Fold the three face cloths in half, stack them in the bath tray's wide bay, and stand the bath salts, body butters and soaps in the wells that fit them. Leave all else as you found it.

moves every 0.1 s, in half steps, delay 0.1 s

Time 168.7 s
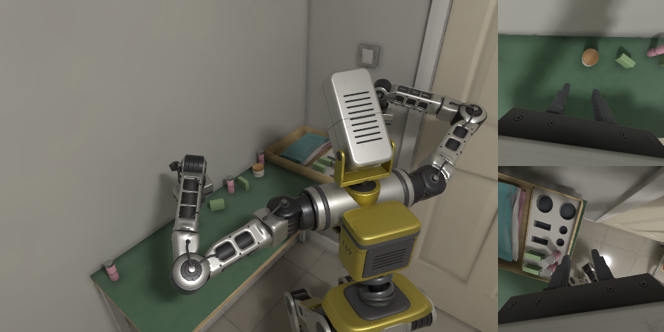C534 R612673555503598517598501478039e672633511 L442679466480594528581500558041e455660388

L419502429500480500500e538500458
L419502431500480500500e534484465
L419498431499480502500e528488472
L419500431499478502500e516496486
L416502433500478500500e508498492
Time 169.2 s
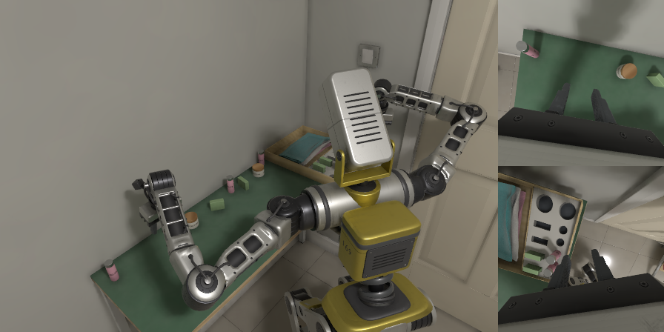C534 R612673555503598517598500478039e672633511 L420679447475594524569500572041e465660378

L415502436500476500500e501494498
L416500441499476502500e494494507
L420502450499474502500
L426504460499472502500
L434508476499476502500
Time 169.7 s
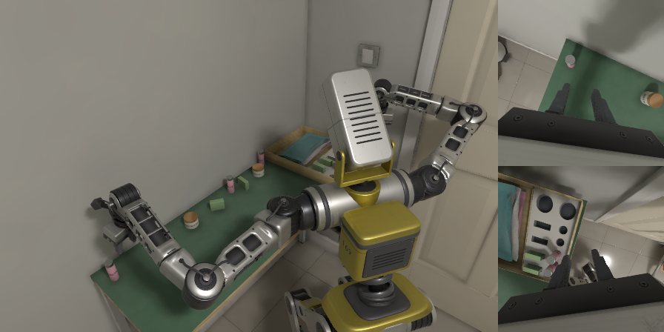C534 R612673555503598517598500478039e672633511 L398679431471594518551500586041e464659378

L446514494500484500500
L460524504500490500500
L471532509
L479534511
L485530510
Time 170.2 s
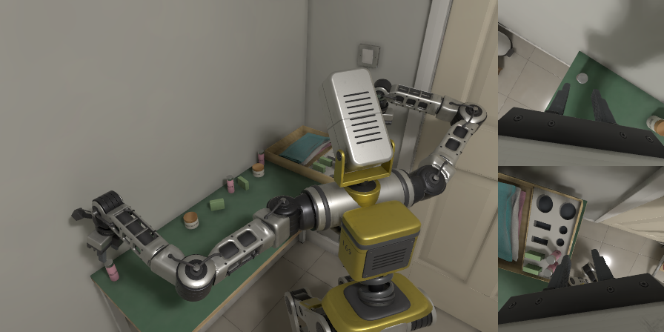C534 R612673555503598517598500478039e672633511 L386685430469594514541500591041e460657383

L490520508
L493512504
L497506503
hold
L500500500
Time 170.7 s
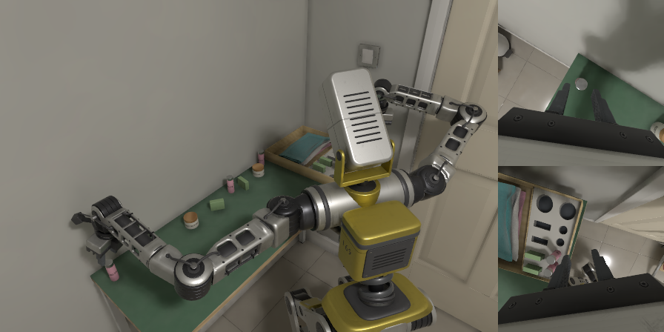C534 R612673555503598517598500478039e672633511 L384690432469594514541500591041e459658384

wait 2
L499504502
L497510503
L493516504
L490522506
L492528506498500499500
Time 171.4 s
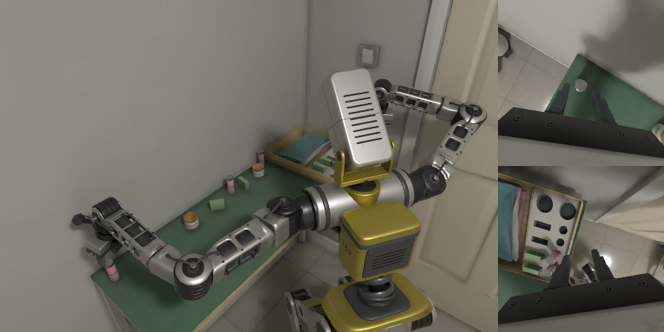C534 R612673555503598517598500478039e672633511 L383692432469594514541500591041e458658385

L493532504
L493530502
L495526503
L497520503
L499514502
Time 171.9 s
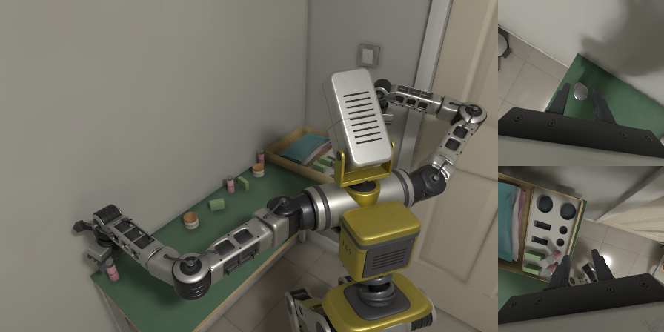C534 R612673555503598517598500478039e672633511 L381699433469594514541501591041e457659386

L500510500
L500506500
hold
hold
L500500500500500500494
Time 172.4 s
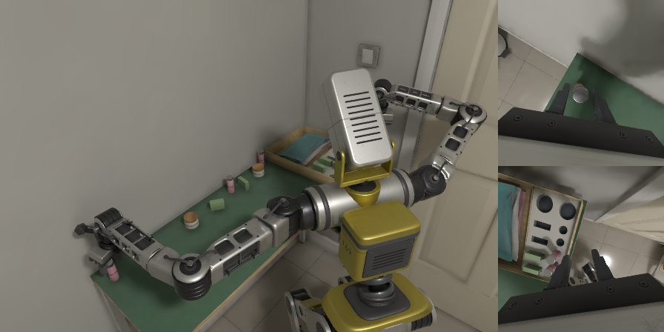C534 R612673555503598517598500478039e672633511 L381702433469594514541501591041e458659386

hold
L500500500500500500494
hold
L500500500500500500494
hold
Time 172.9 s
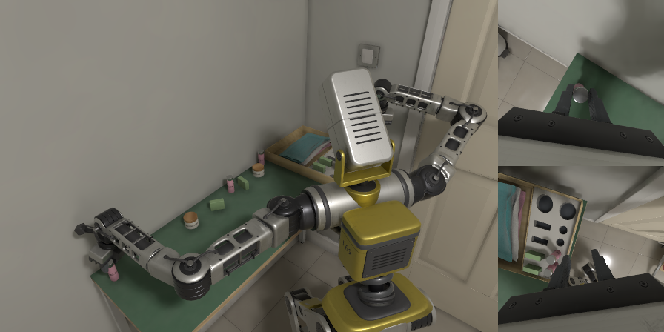C534 R612673555503598517598500478039e672633511 L381702433469594514541500591029e458659386

L500500500500500500494
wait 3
L501494498
L501484498
L503466497
L509452498500502500500e500500500
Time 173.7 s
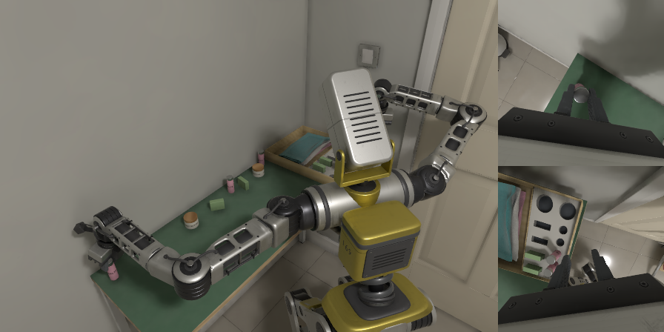C534 R612673555503598517598500478039e672633511 L381698433469594514541500591025e458658386

L532448504500508500500e509504490
L559452513500512500500
L580462525500516500500
L592474537501520498500
L596482544501522498500
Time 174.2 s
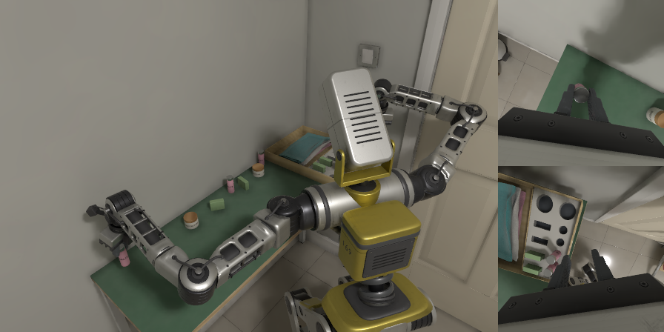C534 R612673555503598517598500478039e672633511 L395687437470594517550501586025e461659382

L594488550501524498500
L593492554501526498500e508510494
L592492557500526500500e500510500
L591492561500526500500e492506508
L589494563501526498500
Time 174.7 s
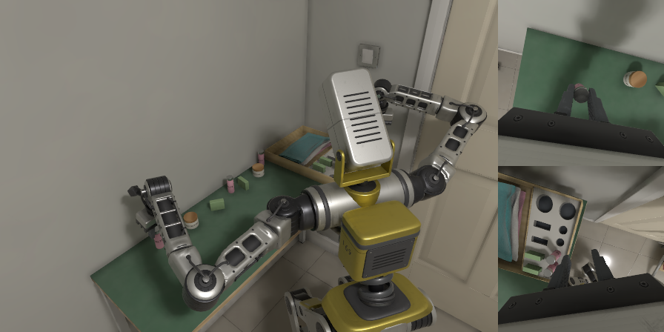C534 R612673555503598517598500478039e672633511 L420684450474594522568501573025e465660378

L589496563501526498500
L589496563501524498500
L588494565501524498500
L587496564501524498500e459498547
L587498562501526498500e456502557
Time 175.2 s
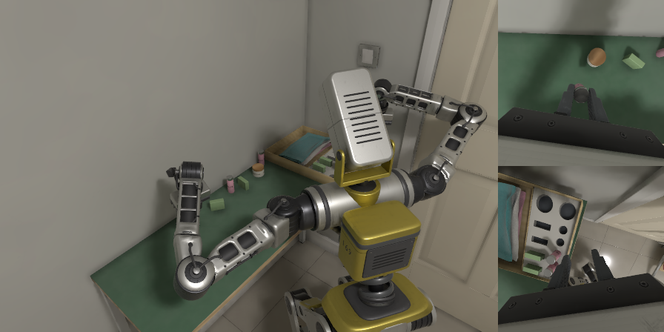C534 R612673555503598517598500478039e672633511 L444683467481594528583501555025e459659384

L587496562500524500500
L589496561500524500500
L589498561501524498500
L590498559502524499500
L591498557502526501500
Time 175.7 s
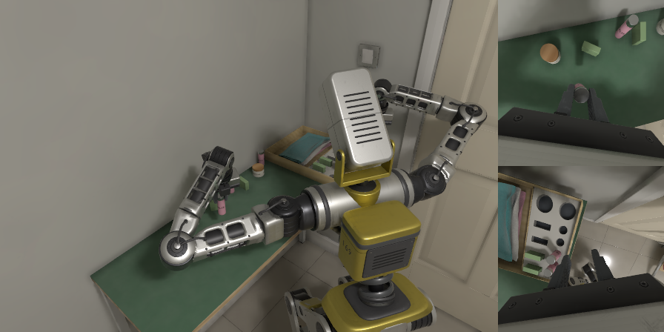C534 R612673555503598517598500478039e672633511 L468682484487594531594501535025e446657404

L591498555500526500500
L593500554501526498500
L596498550501528498500e497490628
L597498548500528500500
L595498546500526500500
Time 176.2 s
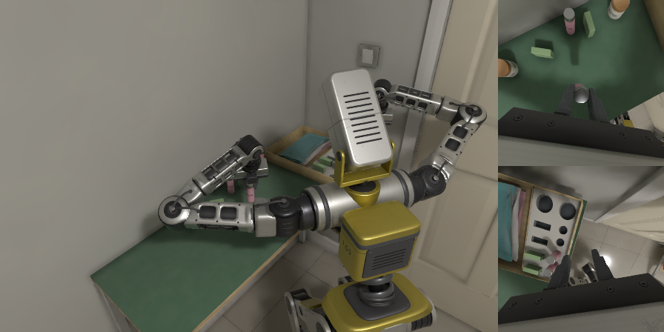C534 R612673555503598517598500478039e672633511 L496681499496594534600501509025e441655445

L598500544501526498500
L598498544501528498500
L598498544500528500500
L598498544502528501500
L598500544501528498500
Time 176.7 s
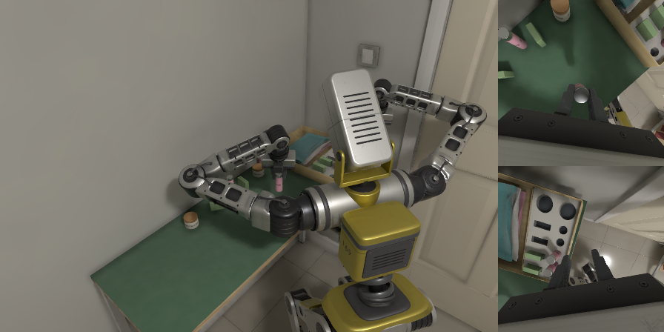C534 R612673555503598517598500478039e672633511 L520681510504594533599501486025e450652470

L597498546501528498500
L595500546500526500500
L595498546502526501500e572492564
L594500550502528499500e573492554
L590500551501528498500e571492545
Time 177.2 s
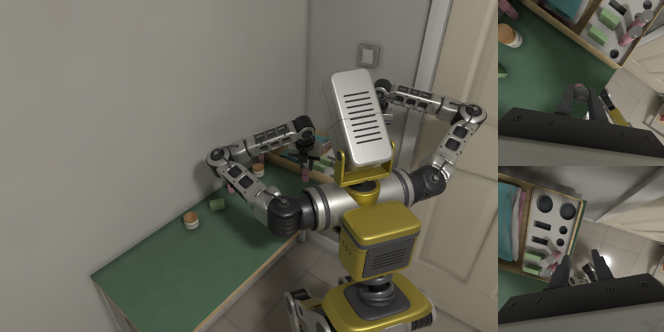C534 R612673555503598517598500478039e672633511 L546681523512594531592501462025e469651492

L586500551501524498500
L578500549501520498500
L568502547502516499500
L559506542502514501500
L550510538500512500500
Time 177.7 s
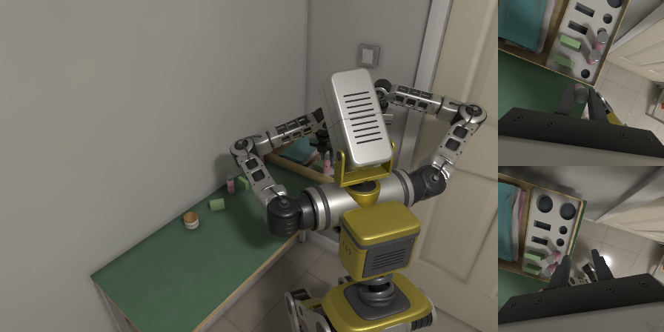C534 R612673555503598517598500478039e672633511 L567682536518594529583501445025e488650503

L532520527501510498500
L517530515501506498500
L506532508
L503528503
L500520500
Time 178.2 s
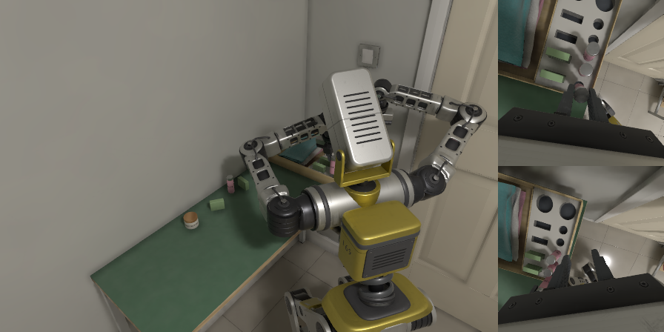C534 R612673555503598517598500478039e672633511 L574688541520594527580500440025e496653505

L498510499
L498504499
L500502500
hold
hold
hold
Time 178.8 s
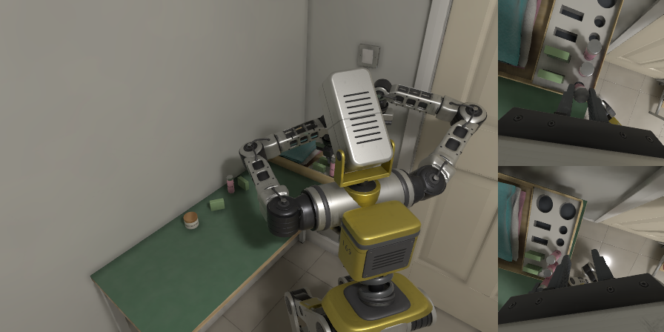C534 R612673555503598517598500478039e672633511 L574691541520594527580500440025e495655505

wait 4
L501502502
L503504503
L501506502
L500508500
L500510500
L500510500
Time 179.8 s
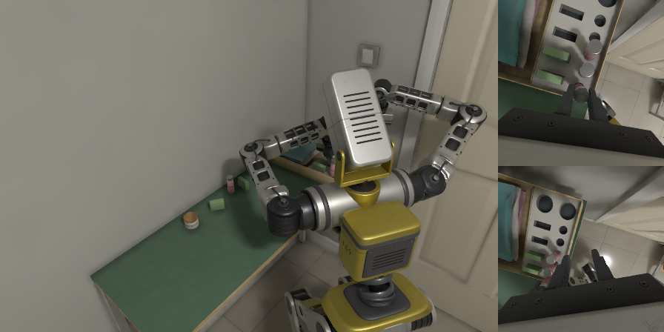C534 R612673555503598517598500478039e672633511 L574692541520594527580500440025e496655506

L500508500
L500508500
L500510500
L500510500
L500508500
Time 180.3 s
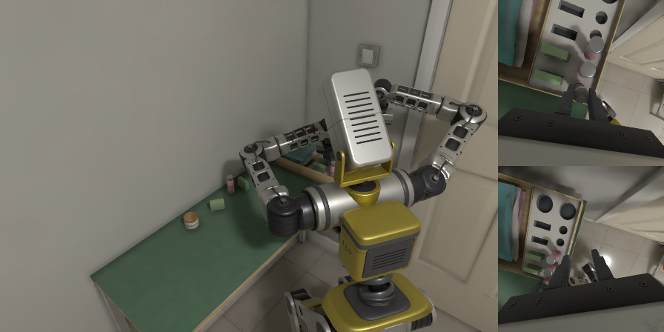C534 R612673555503598517598500478039e672633511 L574695541520594527580500440025e495657506

L500508500
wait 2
L500500500
hold
L500500500500500500510
hold
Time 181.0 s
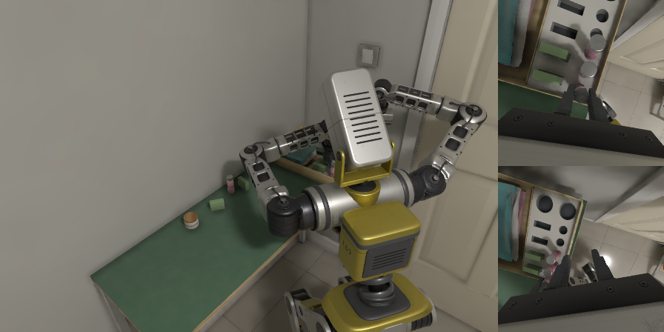C534 R612673555503598517598500478039e672633511 L574696541520594527580500440025e495658506

hold
hold
hold
L498494499
L499486498
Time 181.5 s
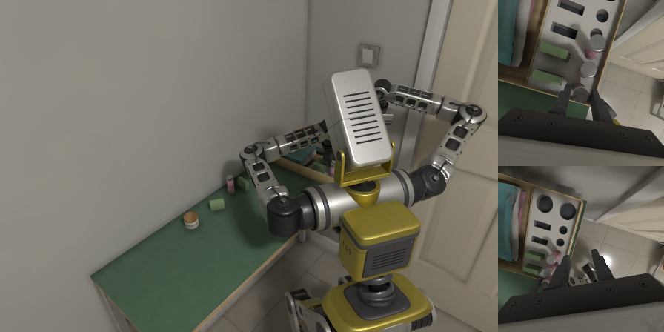C534 R612673555503598517598500478039e672633511 L574696541520594527580500440035e495658506

L497472495
L497462495
L495460495
L495468495
L499480498
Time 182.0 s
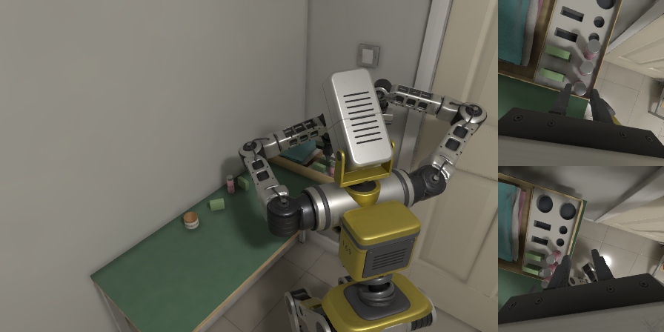C534 R612673555503598517598500478039e672633511 L573688540520594527580500440035e495654505

hold
hold
hold
L493498496
L483496493500498500505e481490493
L468492487500494500500e471490490
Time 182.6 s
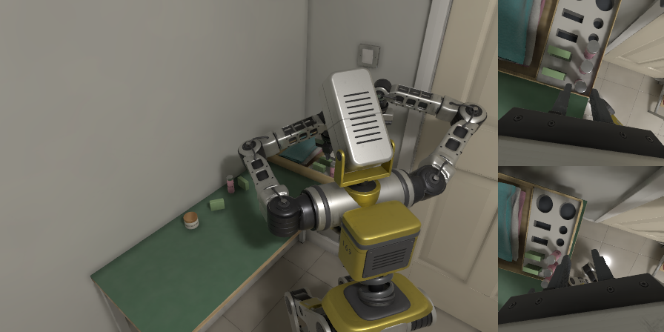C534 R612673555503598517598500478039e672633511 L572686539520594527580500440038e493652505

L456488480500490500508
L437484473500486500500
L422484467500482500505
L410488464500480500500
L405494461500480500500
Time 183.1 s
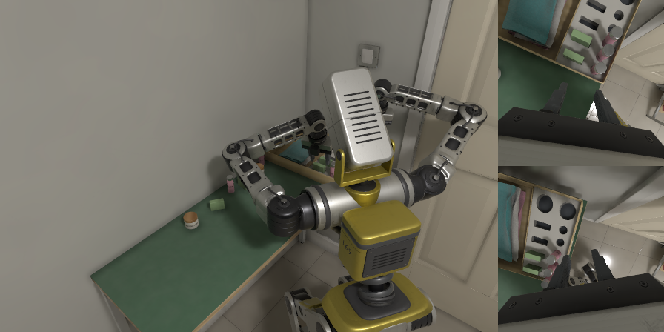C534 R612673555503598517598501478039e672633511 L556682533517594530587500450051e482651500

L401498459500480500500
L402500458498480499503e422502436
L402502458498480501500
L402500458499480502500
L402500458499482502500
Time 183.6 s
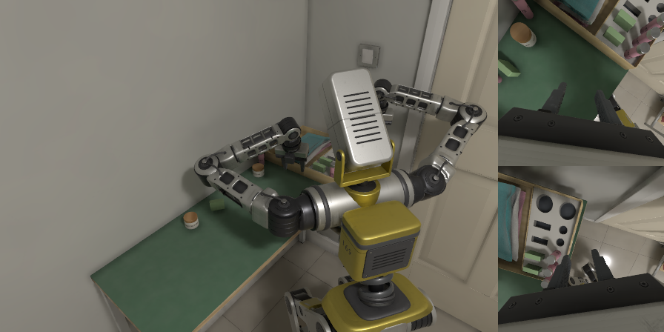C534 R612673555503598517598501478039e672633511 L530682522511594533594500467054e460653484

L402502456498482499504
L402504458498482499500
L402504458499482502500
L402504458499482502500
L401504459500482500503
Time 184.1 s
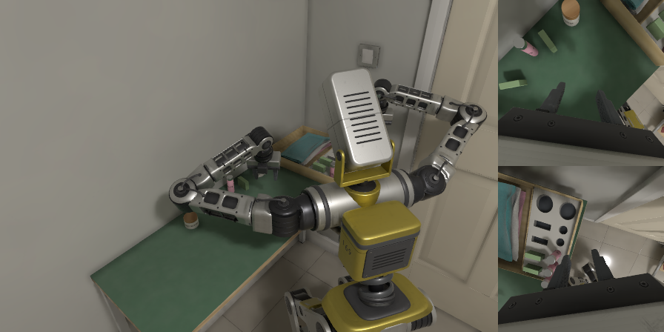C534 R612673555503598517598501478039e672633511 L503682510505594534599500484058e444656458

L398504463498480499500
L400504465498478499503
L400506472499478502500
L401508476499476502500
L408510488500476500500
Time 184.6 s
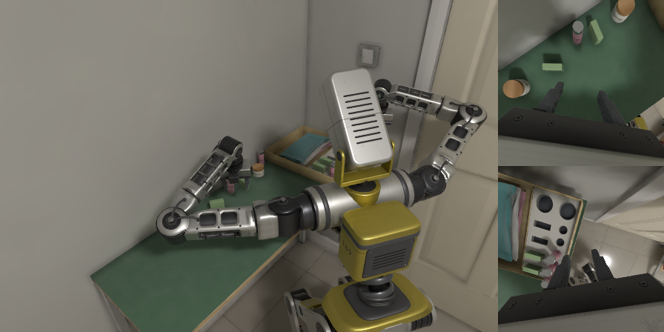C534 R612673555503598517598501478039e672633511 L476684501499594534600500503064e440657427

L419514501500476500503
L440520517499480502500
L460526527499486502500
L478532527
L491536525
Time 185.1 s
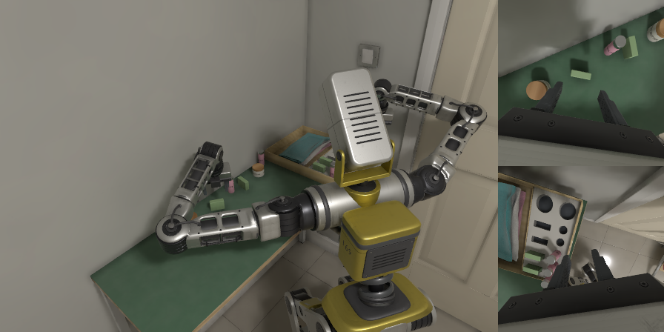C534 R612673555503598517598500478039e672633511 L459689504493594533598500520067e442658419

L499532520502498501500
L500526516
L501516513500500500500
L500508506
L499504502
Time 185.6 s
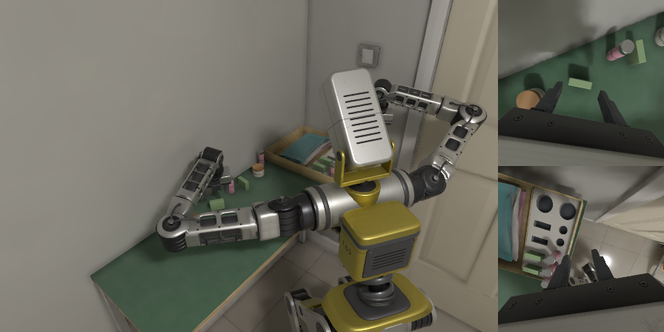C534 R612673555503598517598500478039e672633511 L459696508493594533598500521067e441659422

hold
hold
hold
L499504502
L499510504
L498518506
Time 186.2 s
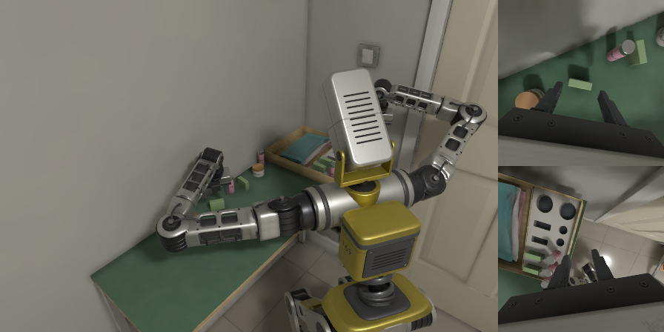C534 R612673555503598517598500478039e672633511 L458697509493594533598500521067e441659422

L498526508
L498534508
L498536508500498500500
L498532506
L499528504
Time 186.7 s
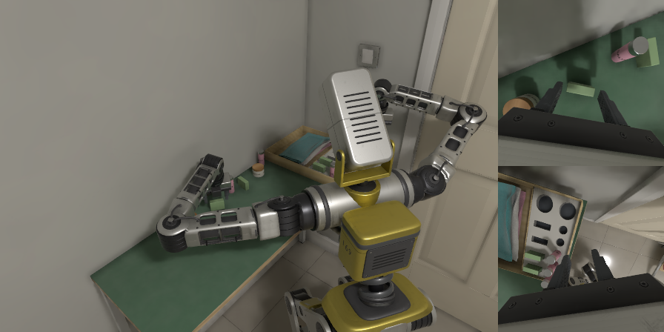C534 R612673555503598517598500478039e672633511 L458705510493594533598500522067e441660423

L499522502
L499518502
L499512502
L499508502
hold
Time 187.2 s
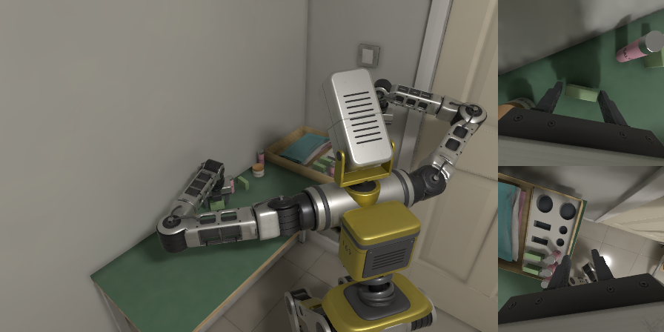C534 R612673555503598517598500478039e672633511 L458710511493594533598500522067e441661424

hold
L500500500500500500494
hold
L500500500500500500494
hold
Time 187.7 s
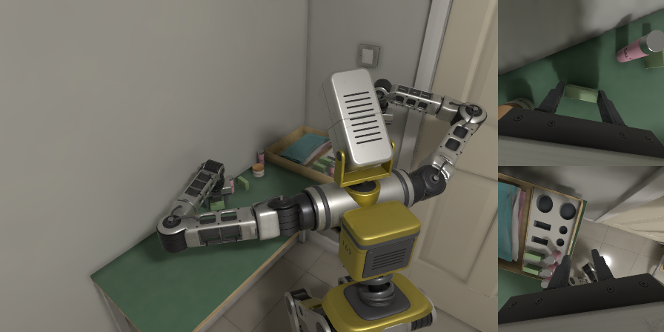C534 R612673555503598517598500478039e672633511 L458710511493594533598500522055e441661424

L500500500500500500494
hold
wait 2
L501492498500500500494
L501482498
L502468499
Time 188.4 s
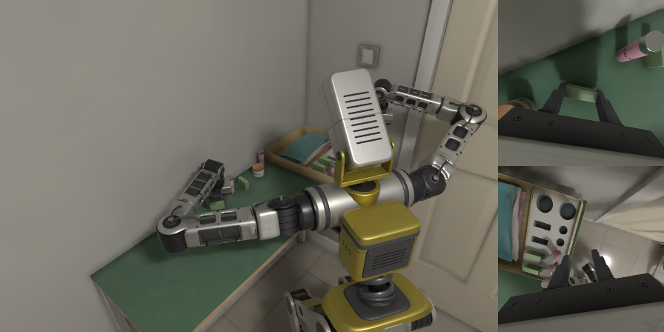C534 R612673555503598517598500478039e672633511 L458709511493594533598500522053e441661424

L509454498500502500500
L526442496500506500500
L547440496500510500500
Re500500500 L570446502500512500500e497492536
L587454508500514500500
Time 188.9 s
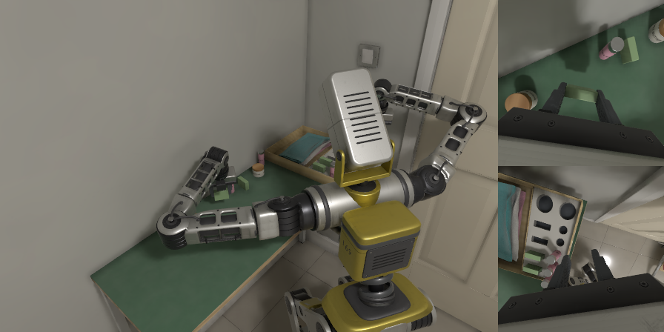C534 R612673555503598517598500478039e672633511 L465695510494594534599500517053e441660426

L592462518500518500500
L596472527500522500500
L596478536500522500500
L595480539501522498500
L592482543501522498500
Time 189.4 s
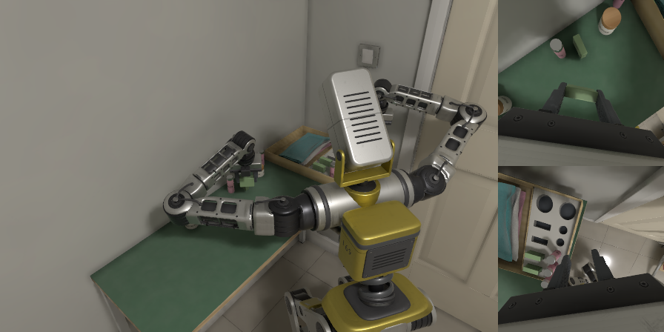C534 R612673555503598517598500478039e672633511 L490687517500594534600501499053e441659447

L592486545500522500500
L593490547500520500500
L591492549500520500500e549490589
L590496551500522500500e551486580
L590498551501522498500
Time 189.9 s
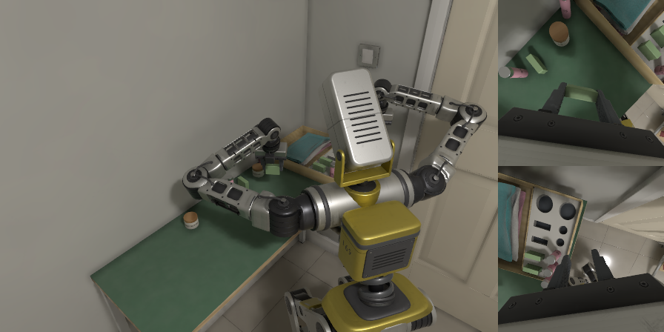C534 R612673555503598517598500478039e672633511 L515684529507594533598501479053e452657474

L590498553502522499500
L588500552502522501500
L587500554500522500500
L587500554501522498500
L587500556502520499500
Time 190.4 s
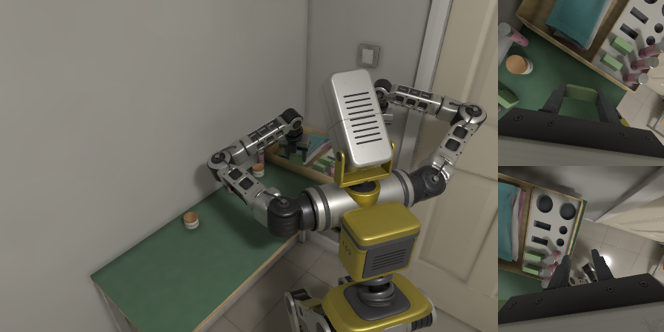C534 R612673555503598517598500478039e672633511 L542684545514594530590500457053e474655496

L586502558502520501500
L586502558500522500500
L584500559501522498500
L580500558502520499500e583488524
L574504557502518499500
